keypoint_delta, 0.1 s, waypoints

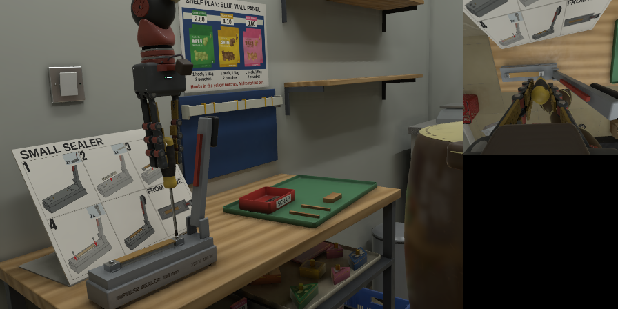R -135 139 842, 2 100 -1, 70 0 71, 32. Camera 380, -1 17 99, 100 5 0

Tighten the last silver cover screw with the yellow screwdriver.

R502502500495500527504499478
